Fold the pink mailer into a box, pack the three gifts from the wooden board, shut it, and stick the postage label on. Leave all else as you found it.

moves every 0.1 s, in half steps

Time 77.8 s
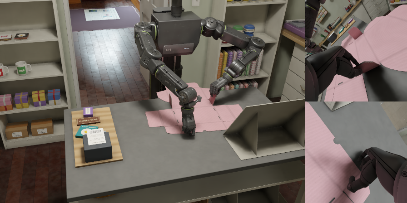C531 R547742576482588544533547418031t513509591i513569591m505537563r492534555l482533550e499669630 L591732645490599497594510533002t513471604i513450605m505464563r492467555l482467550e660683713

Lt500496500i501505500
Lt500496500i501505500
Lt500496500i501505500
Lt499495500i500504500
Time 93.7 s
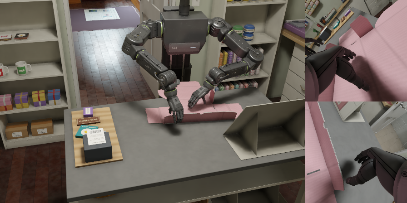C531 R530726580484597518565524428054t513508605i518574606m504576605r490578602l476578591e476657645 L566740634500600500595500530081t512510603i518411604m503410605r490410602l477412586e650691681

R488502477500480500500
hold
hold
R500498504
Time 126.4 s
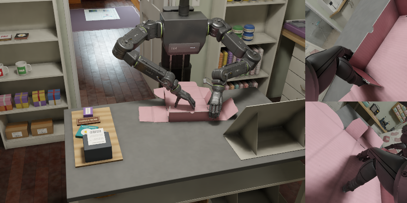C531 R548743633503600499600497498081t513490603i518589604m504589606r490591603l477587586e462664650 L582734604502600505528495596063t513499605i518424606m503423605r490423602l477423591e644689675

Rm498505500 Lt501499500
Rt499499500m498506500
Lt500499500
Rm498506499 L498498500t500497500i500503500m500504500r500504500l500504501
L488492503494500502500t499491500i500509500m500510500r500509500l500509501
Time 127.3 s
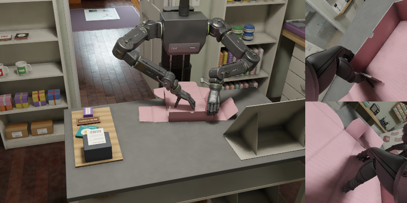C531 R548744633502600499600498498081t512489603i518589604m503589605r490591603l477587586e463664650 L578732604500600500524500597043t512491605i518432606m503439606r490440602l477438592e643691675

Rm497507500 L486498501500486500500t501499500i500502500m500499500r500503500l500503500
L486498501500484500500t502485498i500509499m501497499
L488498501500486500500t503475496i500513498m501498499
Rt501501500 L490500497500488500500t502478496i500511498m500504498
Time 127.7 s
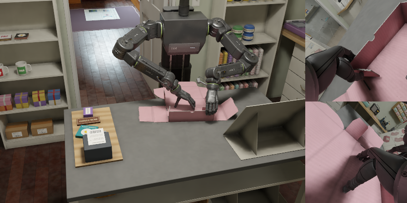C531 R548744633502600499600498498081t512489603i518589604m503590605r490591603l477587586e463664650 L576732604500600500515500599027t513478603i517438605m504439605r490441602l477440592e640692673

L491500493500492500500t501488498i500510498
L495500490500494500500t500492498i500515497m500509499r500506500l500505500
L495498488500494500500i500514497m500508499l500506500
Rm498506499 L495498488500494500500t499493498m500507499r500507500l500506500
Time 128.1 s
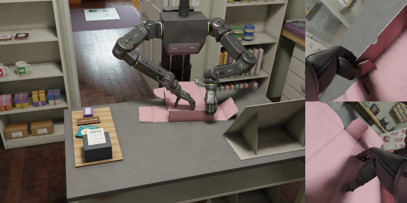C531 R548744633502600499600498498081t513489603i518589604m503590605r490591603l477587586e462664650 L574732602500600500511500599008t513469601i517449603m503448603r490446602l477445592e638692672

L497498488500494500500t499493498i500508498m500505499r500505500l500505500e489494489
Rt500501500 L499498490500492500500t500492498m500504500r500504500l500504500e491492491
Rt500502500 L499498490500492500500i500506499m500503500r500504500l500504500
Rm498505500 L499498490500492500500t501491498i500508498m500504500l500503500
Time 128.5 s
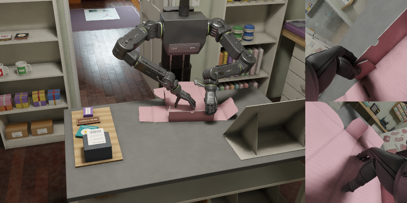C531 R548744633502600499600498498081t513490603i518589604m503591604r490591603l477587586e463664650 L574732600501600500506500600005t512468602i518451604m503451604r490452603l477450592e636691670

Rt500502500 L499500490500494500500t501491497i500509498m500505499r500503500l500503500
Rt500503501 Lt501490497m501506498r500503500l500503500
Rt500504501m499504501 Lt502488496i499510497m501506498r500503500l500503500
Rm499503501 Lm501507498r500504498
Rt501505501 Lt502486495r501504498
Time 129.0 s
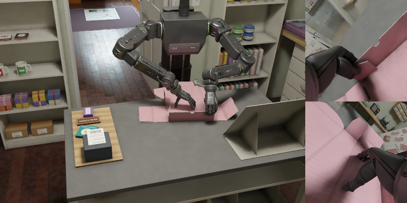C531 R548744633502600499600498498081t513492603i518589604m503591605r490591603l477587586e463664650 L574732599501600500504500600004t512469603i517452605m504453605r489454602l476453592e635691670

Rt501503501m499503501 Lm500507497l501501500
Rt501502500
Rm499502501
hold
Rt500502501 Lr500502499l500501499
Lt502487496i500508497
Rm499502501
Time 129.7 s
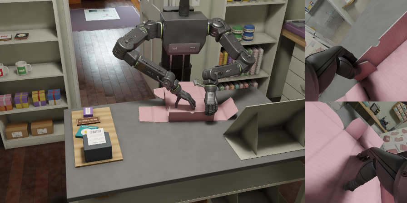C531 R549744633502600499600498497081t513493604i518589604m503591605r490591603l477587586e463664650 L574732599501600500504500600004t512469603i517453605m503454605r490454602l476454591e635691670

hold
Rt500501500m499501501 Lt502488496i500507497m500507496l501500500
Lt502490496
Rm500501500 Lt502491497i500506498
Lr500501499
Lt502488497
Lt502488496
Lm501507496
Rm500500501 Lt502489497
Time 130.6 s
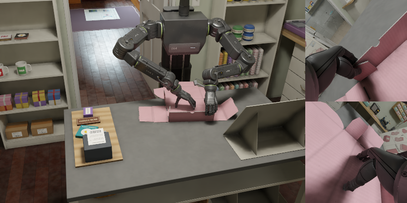C531 R549744633502600499600498497081t513492603i518589604m503591605r490591603l477587586e463664650 L574732599501600500504500600004t511470603i518453605m503454604r489454602l477453591e635691670

Lt501490497r500501500
Rt499501500
Lt501491497i500505498
Lt501492497m501506496
Rt499502500 Lm501506497
Rt499501500 Lt502491497
Rm499499502 Lt502488496i499506498m501507496
Lt502486495i499507497m500508495
Lm500509495
Li500508497r500502499
hold
Lt502486496
Rm500499501 Lt502487496i500507497r500501500
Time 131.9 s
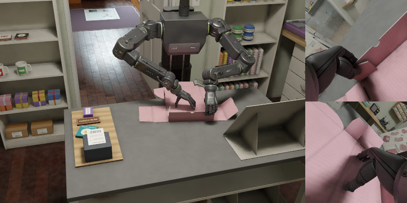C531 R549744633502600499600498497081t513493603i518589604m503590605r490591603l477587586e463664650 L574732599501600500504500600004t511470604i518453605m502454604r489454602l477453591e635691670

Lt502488496
Lt502489497i500506498m501508496
Lt502490497i500505498m501507496
Rm500498501 Lt502491497
Li499504499m502506497
Lt501492498
Lt501490497i499505498
R498504502t500512503i500495501m500494501r500494500l500496502 Lm500507496
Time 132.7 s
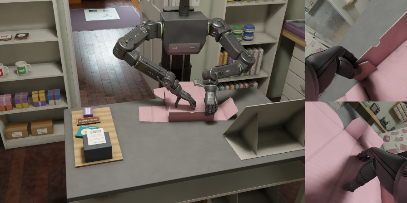C531 R549744633502600499600498497081t513492603i518589604m503590605r490590603l477587586e463664650 L574732599501600500504500600004t512470604i517453605m504454604r489454602l477453591e635691670

R498488502t500511502i500489501m500488500r500489500l500491504 Li500505498
R482472499i500488501m500487501r500489499l500490505
R447458494t500510500i500488500m500488500r500490499 Lt502490497
R411460491t500502500i500495500m500495500r500490500l500496501e423484544
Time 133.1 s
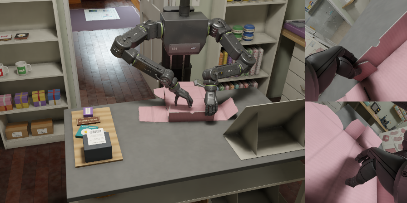C531 R543739632500600499600500497058t513505605i518574605m503576605r490577602l477575592e460662652 L574732599500600500504500600004t512470603i517453605m503454604r489454602l477453591e635691670

R387474491t500502500i500496500m500495500r500494500e414494557
R375488490500502496500t500502500i500497500m500495500r500496500l500498500
R371492488499506484500t500513499i500493500m500497500
R368492487498512470500t500499500i500499500
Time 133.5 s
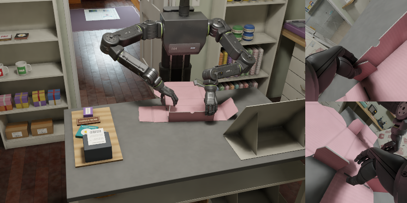C531 R522736630506600499600494495047t513511605i517569605m503572605r490571602l477573592e443662665 L574732599500600500504500600004t512470604i517453605m503454604r489454602l477453591e635691670

R364490485497518458500t500502500i500498500m500498500
R362492479494520450500t500496500i500502500m500499500
R363496469492522447500
R376500460490522449500
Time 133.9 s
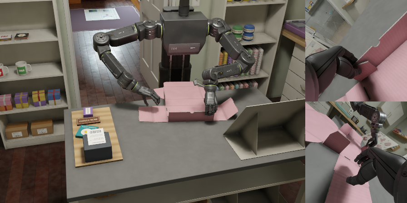C531 R500735626534594493593466485050t513508605i518570605m503571605r490571602l477573592e429669685 L574732599501600500504500600004t512470604i517453605m503454604r489454602l477453591e635691670

R402502458490520457500e487532539
R425504462493516464500e498550524
R439506467496514470500e504564524
R448506472496512472500e510570519 L500494502
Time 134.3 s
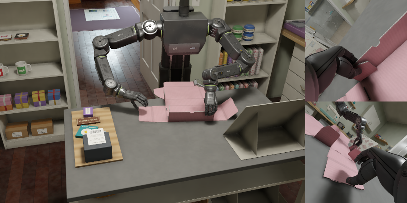C531 R487735619552584486581446479050t513508605i518571605m503571605r490571602l477573592e427676691 L574732599501600500504500600004t512470604i517453605m503454604r489454602l477453591e635691670

R464508483494508474500e513568517 L500472502e507468489
R480512496494504476500e515564515 L500448502e513440483
R492512503494502478500e517560513 L502430502t501491498i500504499m501506497e516422479
R497512506494502480500e517552511 L504434502t501490497m501507497r501502499e513424483
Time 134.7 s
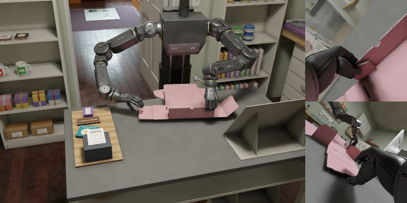C531 R483737618563575481572434479050t513508605i518571605m503571605r490571602l477573592e430687694 L574724599501600500504500600004t512470604i517453605m503454604r489455602l477453591e637683667

L504454502e507450489
Lt500491497e502474494
R502500502500500498500 L502492502t500494498i500503499m500505498r499500500
Lt500496499m500504499r500499500l500499500
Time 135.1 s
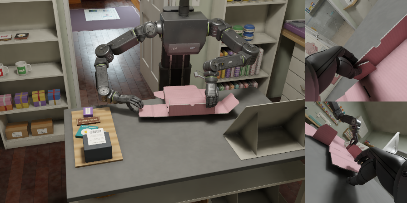C531 R483737618566572480569431479050t513508605i518571605m503571605r490571602l477573592e431691695 L574720599501600500504500600005t512471604i518453605m504455605r489455602l477453591e638676666

Li500502499m500503499
Lt501497499r500501500
Li500501499m500502499r500501500
R504498504 L500498504i500501500
Lt500495499
Lt500493499i500503500m500503499
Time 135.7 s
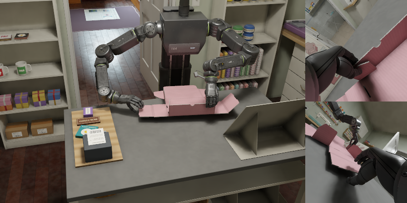C531 R483737618566572480569431479050t513508605i518571605m503571605r490571602l477573592e431691695 L574720599501600500504500600005t512471604i518452605m504454605r490455602l477452591e638676666

Lt500494498
Lt500496499i500502499
Lt500497499i500501499
R502498502 L502496504
R506496498498500494500 L502484504t500497499m500502499l500499500e502486498
R509496493495500488500 L502468502e504468496
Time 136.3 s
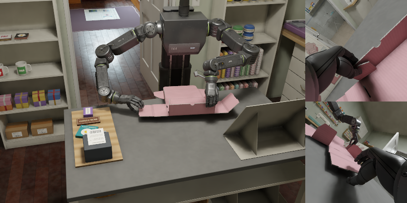C531 R484737617568571480568429480050t513508605i518571605m503571605r490571602l477573592e431691695 L574718599501600500504500600006t512472604i518452605m503454605r490455602l477452591e638676666

R520496494495500482500e522540498 L502468502e502464494
R532498501495500482500e524548504 L502478502t501496499i500502500m500503499
R543498507497500484500e525550510
R547496508497500486500e523544510
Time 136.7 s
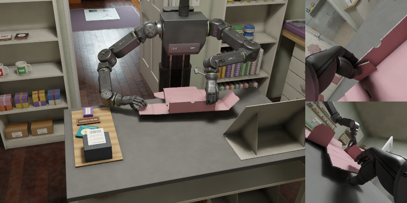C531 R489737617574563478560422482050t513508605i518571605m503571605r490571602l477573592e435698696 L574715599501600500504500600006t512472604i518453605m503455605r490455602l477452591e638671665

R537496505497500490500e519532507 L502514502t500496499e498500498
R520498504 L502534502t500497499i500501499m500502499l500499500e498496498
L500552502e496504498
L500558504t500498500
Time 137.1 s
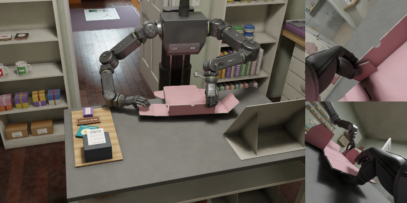C531 R493737617576560478558420483051t513508605i518571605m503571605r490571602l477573592e437702697 L574721599501600500504500600006t512472604i518452605m503455606r490455602l477451591e638671665

L500560504t501497500
Rt500501500 L500560504t501495499i499502500
L502546504
Lt501496499i500501500
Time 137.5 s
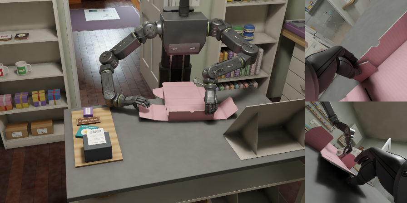C531 R493737617577560478558420483051t513508605i518571605m503571605r490571602l477573592e437702697 L574731599501600501504499600006t512471604i517452606m503454606r490454602l477451591e637676665

Lt501498499
Rt499501500 L500500502l500499500
Lt501499500
Lm500502499
Rt500501500 Lt500499500i500501500m500501500
Lt500499500i500499500m500499500r500499500l500501500
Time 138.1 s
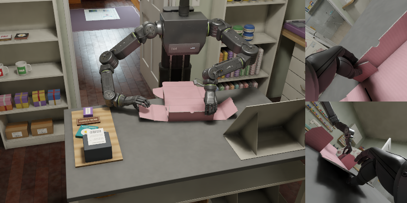C531 R493737617577560478558420483051t512508604i518571605m503571605r490571602l477573592e437702697 L574731599501600500504500600007t512472604i518452606m503454606r490454602l477450591e637677666

Lt500501500l500499500
Lt500502500i500498500m500498500r500498500l500498500
Lt500503500i500497500m500497500r500497500l500497500
Lt500504500i500496500m500496500r500495500l500496500
